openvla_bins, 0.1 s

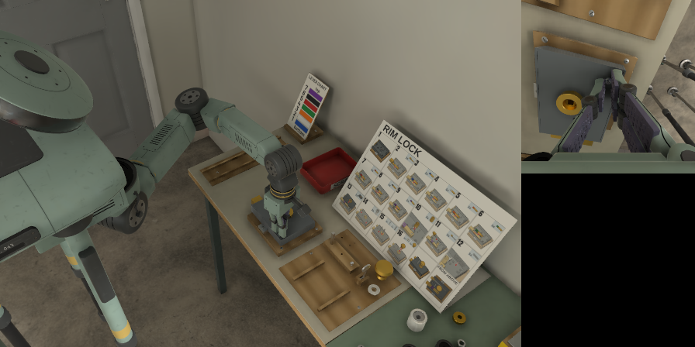R 56 145 1310, 1 70 72, -68 53 -51, 8. Base. Camera 1106, -1 -70 -72

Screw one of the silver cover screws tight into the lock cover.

129 128 128 128 160 160 16 128 128 128
